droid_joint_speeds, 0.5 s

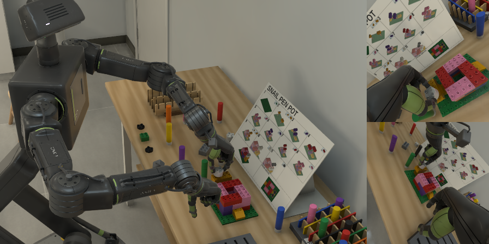R joints 84 66 -91 94 106 -51 -33, 506 -286 126, 1 -1 -100, 58 81 0, 27, tips 15 18 125, 15 76 125, 7 43 74, -10 40 66, -21 39 59. L joints 78 -1 -85 66 47 -89 89, 566 -57 97, -11 -4 -99, -92 -37 11, 15, tips 17 -26 124, 15 -67 125, 7 -45 63, -10 -43 56, -22 -42 51. Torso joints 371. Base. Camera 488 -1398 1143, -3 84 -54, 100 4 2

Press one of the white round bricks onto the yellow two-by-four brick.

[0.00, 0.00, 0.00, 0.00, 0.00, 0.00, 0.00, 0.72, 0.000, 0.000, 0.000, 0.000, 0.000, 0.000, 0.000, 0.000, 0.000, 0.000, 0.000, 0.000, 0.000, 0.000, 0.000, -0.03, 0.00, -0.08, 0.12, -0.13, -0.04, 0.13, 1.00, 0.000, 0.000, 0.000, 0.000, 0.000, 0.000, 0.000, 0.000, 0.000, 0.000, 0.000, 0.000, 0.000, 0.000, 0.000, 0.000, 0.000, 0.000, 0.000]
